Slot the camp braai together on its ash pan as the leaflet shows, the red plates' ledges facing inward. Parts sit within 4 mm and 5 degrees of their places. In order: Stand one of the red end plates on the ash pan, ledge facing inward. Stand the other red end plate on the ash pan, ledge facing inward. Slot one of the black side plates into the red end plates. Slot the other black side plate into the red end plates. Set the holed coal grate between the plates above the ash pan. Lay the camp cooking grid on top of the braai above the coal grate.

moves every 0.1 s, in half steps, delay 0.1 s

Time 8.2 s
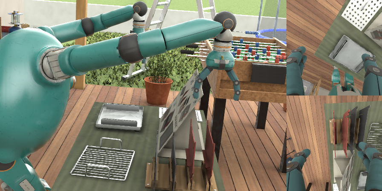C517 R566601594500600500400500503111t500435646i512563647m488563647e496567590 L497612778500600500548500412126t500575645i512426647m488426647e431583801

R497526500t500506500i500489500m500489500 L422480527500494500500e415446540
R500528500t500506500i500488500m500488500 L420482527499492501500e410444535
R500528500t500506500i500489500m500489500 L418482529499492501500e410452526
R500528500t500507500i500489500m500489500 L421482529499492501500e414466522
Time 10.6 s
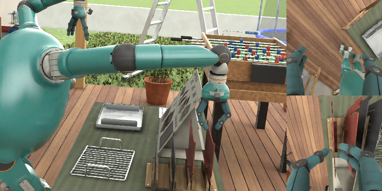C517 R566627593500600500400500503023t500479645i512519646m488519646e492573582 L422595805500600500568500427126t500575645i512426647m488426647e354569812

R503548503t500505500i500494500m500494500
R501552501t500505500i500494500m500494500
R499542501t500505500e504500501
R499528501t500505500i500494500m500494500
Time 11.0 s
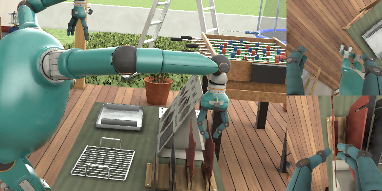C517 R566637594500600500400500503010t500485646i512513647m488513647e493575582 L422595805500600500568500427126t500575645i512426647m488426647e354569812

R501512501t500505500i500494500m500494500
Rt500505500i500494500m500494500
Rt500505500i500495500m500495500
Rt500505498i500496498m500496498
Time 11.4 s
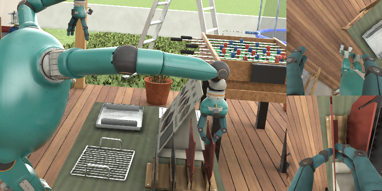C517 R566640594500600500400500503000t500490646i512507647m488507647e493575583 L422595805500600500568500427126t500575645i512426647m488426647e354568812

Rt500515492i500489494m500489494
Rt500523486i500482490m500482490
Rt500525484i500480489m500480489
Ri500479489m500480489
R500494500
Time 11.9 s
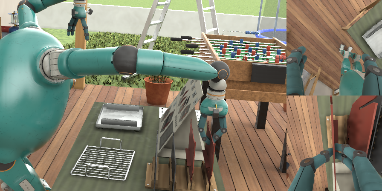C517 R566640594500600500400500503000t500492645i512506647m488506646e493575583 L422595805500600500568500427126t500575645i512426647m488426647e354568812

R500490500t500524486
R500476500
R500458500
R500446500
R500438503
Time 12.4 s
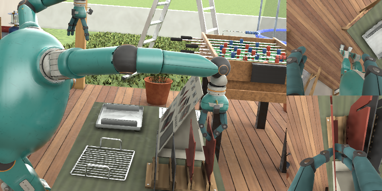C517 R566635594500600500400500503000t500492645i512506647m488506646e492574583 L422595805500600500568500427126t500575645i512426647m488426647e354568812

R500448503
R499462501
R500480500
R500490500
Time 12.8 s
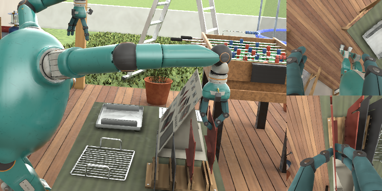C517 R566626594500600500400500503000t500492645i512506647m488506646e492573583 L422595805500600500568500427126t500575645i512426647m488426647e354568812

hold
hold
R499486501
R497478503
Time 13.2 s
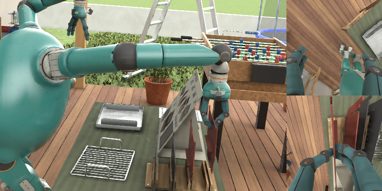C517 R566626594500600500400500503000t500492645i512506647m488506646e493573583 L422595805500600500568500427126t500575645i512426647m488426647e354568812

R496462507500496500500
R493448510500492500500
R490430516500488500500
R487416521500484500500
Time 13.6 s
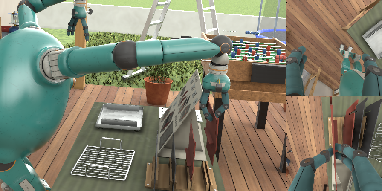C517 R565617595500600500400500499000t500492645i512506647m488506646e493571584 L422595805500600500568500427126t500575645i512426647m488426647e354568812

R483408528500480500500
R480406534500476500500
R475412543501474501500
R469422551501472501500
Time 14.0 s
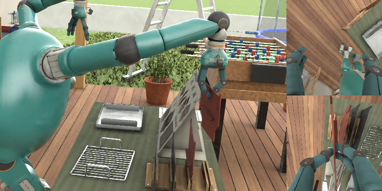C517 R562599602500600501401500483000t500492645i512506647m488506646e493568586 L422595805500600500568500427126t500575645i512426647m488426647e354568812

R462436561500472500500e494478509
R458450568500472500500e492476506
R452464577501472501500e489478503
R451476584501472501500e492484503
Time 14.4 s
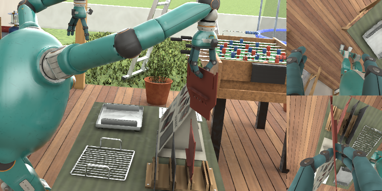C517 R552586617499600501408500460000t500492645i512506647m488506646e492562589 L422595805500600500568500427126t500575645i512426647m488426647e354568812

R448490587501474501500e499492504
R447498588501476501500e500494506
R447506588501478501500e503494508
R447510591504478501500e504492513
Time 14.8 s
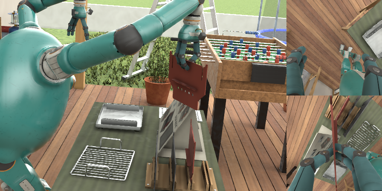C517 R543586634499600501416500446000t500492645i512506647m488506646e492560589 L422595805500600500568500427126t500575645i512426647m488426647e354568812

R447516588503478503500e509492517
R447518588501480501500e511492523
R448518589501480501500e514490528
R450522588501480501500e517490534
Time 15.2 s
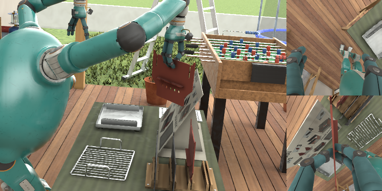C517 R531590653498600502426500433000t500492645i512506647m488506646e494559593 L422595805500600500568500427126t500575645i512426647m488426647e354568812

R448522589501480501500e517486539
R450524588501482501500e517486545
R451524589503482500500e519486552
R453522591503480500500
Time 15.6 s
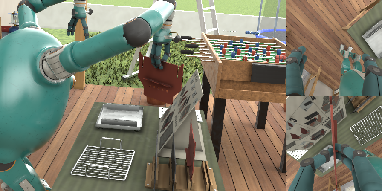C517 R519597675497600502438500422000t500492645i512506647m488506646e499555605 L422595805500600500568500427126t500575645i512426647m488426647e354568812

R454520589501480501500
R454524589501480501500
R455524591501480501500
R455524591501480501500e512490582 L500500500
